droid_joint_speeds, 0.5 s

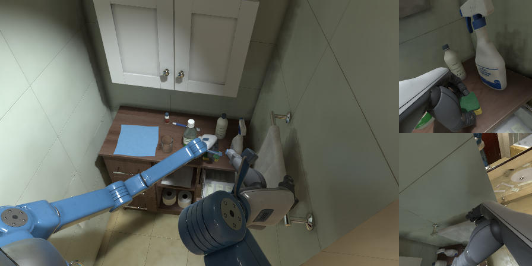R joints 116 44 -65 118 -107 101 -24, 666 -115 928, 63 63 -46, 54 -78 -33, 136, tips 21 -16 175, 30 148 177, 6 149 178, -18 150 173, -40 147 146. L joints 42 12 -15 70 -4 -68 51, 996 308 263, 25 -12 -96, -80 -59 -13, 47, tips 22 -32 176, 30 -100 178, 6 -101 178, -18 -99 173, -39 -100 155. Torso joints 413. Camera 300 -259 1447, 46 47 -75, 77 -64 7

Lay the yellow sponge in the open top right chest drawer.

[0.00, 0.00, 0.00, 0.00, 0.00, 0.00, 0.00, 0.00, 0.000, 0.000, 0.000, 0.000, 0.000, 0.000, 0.000, 0.000, 0.000, 0.000, 0.000, 0.000, 0.000, 0.000, 0.000, 0.07, 0.01, -0.28, 0.21, 0.03, -0.28, 0.24, 0.79, -0.002, 0.009, 0.003, 0.000, -0.001, -0.001, 0.000, 0.002, 0.001, 0.000, 0.004, -0.001, 0.000, 0.006, 0.000, -0.001]
